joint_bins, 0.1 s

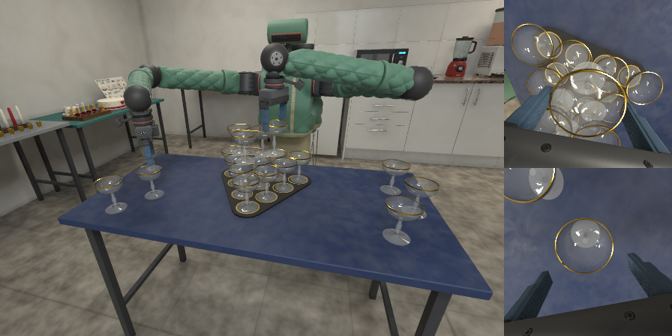R joints 104 50 -105 88 -81 86 -88, 868 -373 879, -1 0 -100, -83 -56 0, 102. L joints 97 34 -81 103 -82 101 -42, 749 64 989, 0 0 -100, 93 -37 0, 91. Torso joints 496. Base. Camera 1589 240 1220, -87 -27 -42, -28 96 -3

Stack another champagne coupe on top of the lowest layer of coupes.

127 128 129 126 128 128 119 237 128 127 128 127 128 128 129 201 128 128 128 128
